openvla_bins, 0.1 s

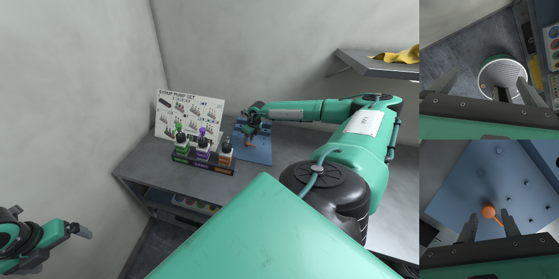R 230 5 824, 0 71 70, 80 -42 43, 45. L -424 324 407, 0 72 70, 77 -44 46, 110. Base. Head -40 44. Camera 636, 0 -72 -70

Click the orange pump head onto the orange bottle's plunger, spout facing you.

128 131 131 128 128 128 104 128 128 128 128 128 128 255 128 128 128 128 128
